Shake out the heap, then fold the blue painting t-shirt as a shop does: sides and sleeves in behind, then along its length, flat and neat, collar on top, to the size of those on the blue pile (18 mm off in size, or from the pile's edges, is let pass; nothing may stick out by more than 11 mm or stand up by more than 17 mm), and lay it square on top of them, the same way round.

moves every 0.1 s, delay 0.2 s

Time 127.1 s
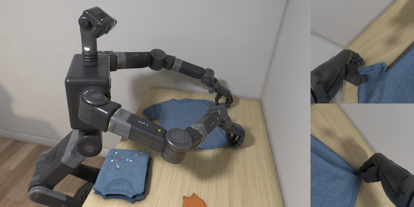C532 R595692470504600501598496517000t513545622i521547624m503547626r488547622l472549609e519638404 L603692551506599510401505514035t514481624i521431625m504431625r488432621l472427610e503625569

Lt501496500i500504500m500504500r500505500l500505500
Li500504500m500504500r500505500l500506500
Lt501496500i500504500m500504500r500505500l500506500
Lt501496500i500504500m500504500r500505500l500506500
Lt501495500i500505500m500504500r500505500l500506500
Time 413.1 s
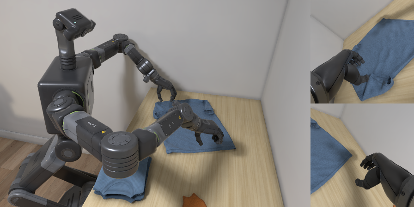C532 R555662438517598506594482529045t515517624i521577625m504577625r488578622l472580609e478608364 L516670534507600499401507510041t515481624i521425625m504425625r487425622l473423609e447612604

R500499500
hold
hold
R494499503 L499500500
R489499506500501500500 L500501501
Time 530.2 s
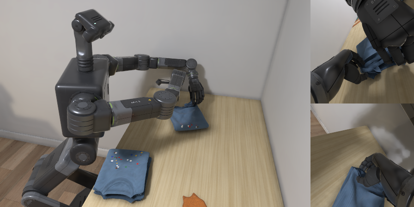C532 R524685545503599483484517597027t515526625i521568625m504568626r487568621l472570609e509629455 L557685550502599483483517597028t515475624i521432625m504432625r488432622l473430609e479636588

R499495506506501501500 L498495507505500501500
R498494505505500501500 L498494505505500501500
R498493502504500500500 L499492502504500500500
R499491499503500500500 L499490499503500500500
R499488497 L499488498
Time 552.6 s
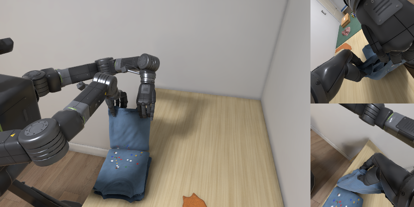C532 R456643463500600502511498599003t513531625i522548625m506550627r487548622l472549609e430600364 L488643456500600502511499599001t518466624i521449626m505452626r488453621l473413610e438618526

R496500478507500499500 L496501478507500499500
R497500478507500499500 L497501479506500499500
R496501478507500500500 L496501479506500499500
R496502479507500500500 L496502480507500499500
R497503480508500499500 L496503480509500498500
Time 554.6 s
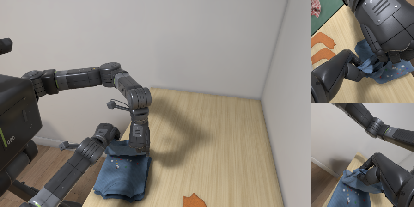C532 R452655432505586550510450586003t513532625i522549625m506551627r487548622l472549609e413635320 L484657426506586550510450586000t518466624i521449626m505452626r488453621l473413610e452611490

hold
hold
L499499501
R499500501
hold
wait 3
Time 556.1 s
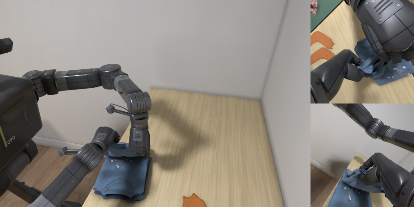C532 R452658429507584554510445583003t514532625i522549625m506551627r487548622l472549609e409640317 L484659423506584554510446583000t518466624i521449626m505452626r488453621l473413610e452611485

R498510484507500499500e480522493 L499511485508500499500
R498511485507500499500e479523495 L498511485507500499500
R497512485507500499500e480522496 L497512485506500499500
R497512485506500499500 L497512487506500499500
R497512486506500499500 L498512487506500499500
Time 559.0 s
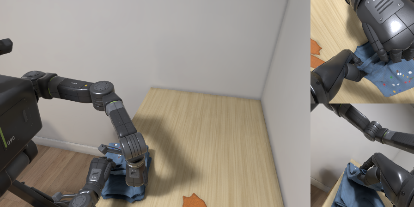C532 R450671411509565576507424564003t514532625i522549625m506551628r487549622l472549609e386664313 L483674405509565576508424564000t518466624i521449626m505452626r488453621l473413610e449617452

R499507494503500500500 L499507495503500499500
R498508495 L499508495
R498508496501500500500 L499508496502500499500
R499507497502500500500 L499507497
R499506498 L499505499501500500500
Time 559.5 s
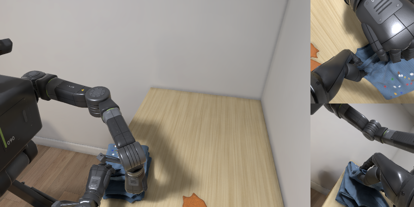C532 R450676408509562578507421561003t513532625i522549625m506551628r487549622l472549609e383667313 L483678402509561579507421561000t518466624i521449626m505452625r488453621l473413610e446620445

R499505499 L499504500501500500500
L499502500
hold
hold
hold
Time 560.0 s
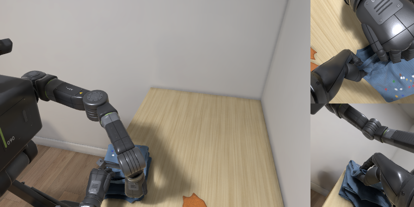C532 R450678407509560579507420560003t513532625i522549625m506551628r487549622l472549609e382669314 L483680402509560580507420559000t518466624i521449626m505452625r488453621l473413610e445621443

R499500500 L499500500
R499500498 L498500499
R499501497500500499500 L498500498
R499501497e498497497 L498500498499500500500
R499500498
L499499500
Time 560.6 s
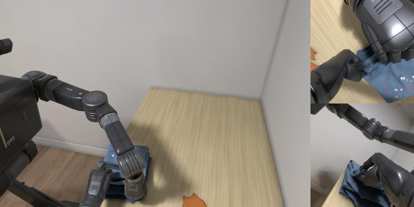C532 R450678406509560579506420560003t514532625i522549625m506551628r487549622l472549609e381668314 L482681401509560579507420560000t518466624i521449626m505452626r488453621l473413610e444621442

hold
hold
R499499501
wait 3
Rt506540481 Lt502464482i497523488
Rt505529488i498489495m499493494r500503500l499505501 Lt500474489i498513494m500503496r499495501l499501500
Rt502509497i499507500m498506497r500511501l499512501 Lt498493497i500495500m499490500r499488501l500513501
Rt502497500i499510499m499515500r501513500l500514501 Lt498505500i500491499m499484500r498483501l501517499
Rt502494500i499515500m500512499r501509499l501511500 Lt498508501i501487499m500485501r500487500l501513499
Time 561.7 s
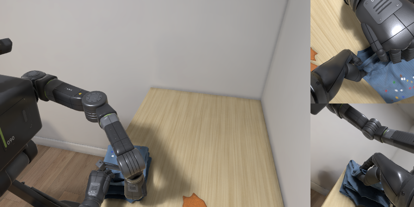C532 R450678406509560579507420560004t514533624i522551626m505553627r487552622l471552609e381668313 L482681400509560579507420560001t517465624i520448626m504450625r487451622l472415610e444621442

Rt501492501i499512499m500508499r501508499l501507499 Lt498509501i501487499m500484501l500503499
Ri500507500m500502499l501505499 Li500493500m500484502r501495500l500502499
Rt500499500i500501500m500499500r500503500 Lt499501500i500499500m500484503r501496500
Rt500501500i500498500 Lt500499500m500485504r500498500
Ri500498500 Lm500485504
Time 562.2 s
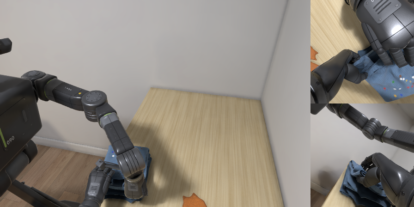C532 R450678406509560579507420560026t515526625i521568625m504567625r488566622l472567609e381668313 L482680400509561579507420560022t515473624i521433625m504440622r487434622l473431609e444621442

Rt500501500 Lm499485504
Lm499484504
L499501501m499484505
R499498501 L499501500m499484505
R499497500 L499501500m499484504
R499497499 L499501499
R499497498500500501500 L499501498m499485503
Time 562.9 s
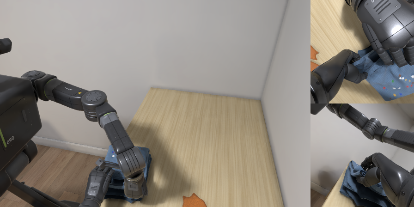C532 R450678406509560579507420560023t515527625i521566625m504566626r488566622l473568609e381668313 L482679400509561579507421560023t515472624i521434625m504435625r487433622l473432609e444621442

R499498497499500501500 L498501496
R499498495 L498501494499500500500
R499499493498500500500 L497501492
R498498491 L497501490498501500500m500488502
R498498491498500500500 L496502489
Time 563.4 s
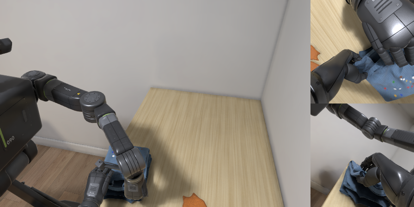C532 R449677404509561579507421561023t515527625i521566625m504566626r488566622l473568609e381667312 L483679398509561578506421561024t515472624i521434625m504433626r487433622l473432609e443621440

R498499491 L497502490498500501500
R498499490498500500500 L496501490498500501500m500492501
R498498489497500500500 L497500490498500501500m500495501
R498497489497500500500 L497500488497501501500t500498500m500499500r500503500l500502500
R498498488497500500500 L497499488497500500500t501492498i500503499m500505498r500504500l500503500
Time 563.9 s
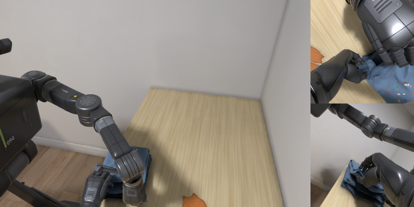C532 R449677398509563577508423563023t515527625i521566625m504566626r488566622l473568609e379665310 L482679393509564576507423563026t515472624i521434625m504428627r487433622l473432609e440621435

R498499489497500501500 L497498490497500500500t501486496i500506499m500509497
R498499490496500501500 L496498491496500500500t501487496l500502500
R498499492496500500500 L497498493496500500500t501491497i500504499m500504499r500501500
R498498494496500500500 L497497494496500500500t499512503i500495501m500500501r500497500l500497500
R499495496495500500500 L498495495495500501500
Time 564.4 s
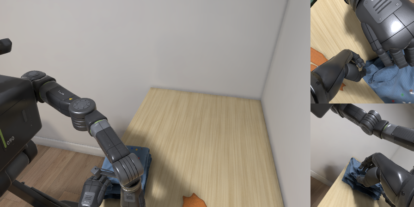C532 R448677391509568572508427568023t515527625i521566625m504566626r488566622l473568609e377661306 L481679386509569572508427568005t516457620i521440624m504435624r487437622l472435609e436621429

R499492497493500501500e504484491 L499493496493500501500
R499489498492500501500 L500489497492500501500
R499487499492500501500 L500486499491500501500
R499486501491500501500 L499485500491500501500
R499485502491500501500 L499485501491500501500e512500521
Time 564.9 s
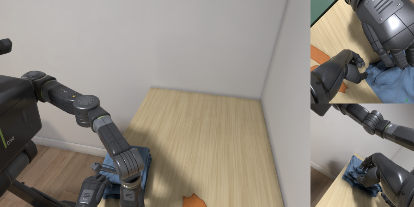C532 R448674389508576564509436576023t515527625i521566625m504566626r488566622l473568609e378654302 L481676383508577564509436576022t515472624i521434625m504434625r487434622l472432609e440619435

R500485502490500501500 L499485502490500501500e512501523
R500486503489500501500 L499486504489500501500e513500527
R500486505488500501500 L500485506488500502500e513496529
R500486507488500502500 L500485507488500502500e511494530
R500486508488500502500 L500485508488500502500e510496530
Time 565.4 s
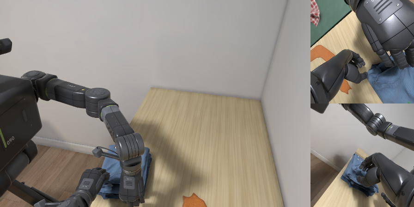C532 R448668389506586551510449585023t515527625i521566625m504566626r488566622l473568609e382647300 L480670383507586551510449585022t515472624i521434625m504434625r487434622l472432609e446619445

R500486509488500501500 L499485508488500501500e509499529
R500487509489500501500 L499487508489500502500
R500487509490500501500 L500487507490500502500
R499491507493500501500 L500491507492500501500
R499493505495500500500 L500492506494500500500
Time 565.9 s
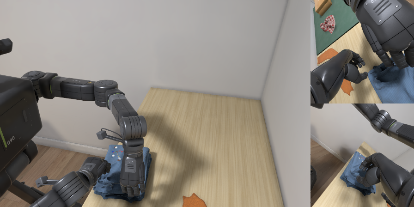C532 R448662392504595530511469594023t515527625i521566625m504566626r488566622l473568609e392636302 L481663386504595531511469594022t515472624i521434625m504434625r487434622l472432609e451618462

R499496503497500500500
hold
hold
R500499501
hold
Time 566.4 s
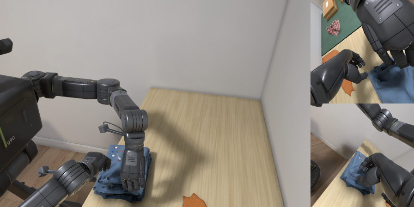C532 R448660393503597526512474596023t515527625i521566625m504566626r488566622l473568609e395634302 L481661387504597526511474596022t515472624i521434625m504434625r487434622l472432609e452618466

R500499499
R501500495501500500500 L500499502499499500500
R502501489502500500500 L501499503498499501500
R503502484503500500500 L502499505497500501500
R505503480503500500500 L503499505496500501500
R506503478503500499500 L503500506496500500500
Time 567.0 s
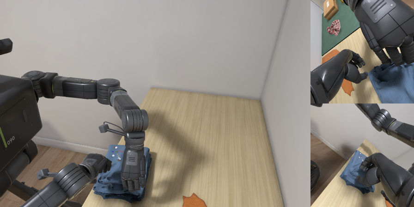C532 R449661391503596527512473595023t515527625i521566625m504566626r488566622l473568609e393635302 L481661387503597525511475596022t515472624i521434625m504434625r487434622l472432609e452619467

R506504476503499499500 L503500506496500500500
R506503476504499499500e489501495 L503499506496500501500
R505504477504500500500 L503499506496500501500
R505503478503500500500 L503499506496500501500
R504503483502500500500 L501500505497500500500
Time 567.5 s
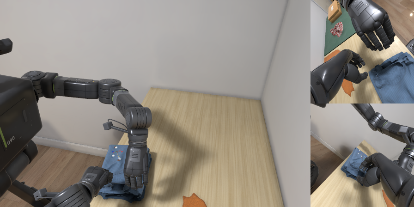C532 R452663380504594533510466594023t515527625i521566625m504566626r488566622l473568609e387637299 L483661389502598518511482598022t515472624i521434625m504434625r487434622l472432609e452621471

R503501487 L501499504
R501500493501500500500 L501499502499500500500
L500499501
L499499501
hold
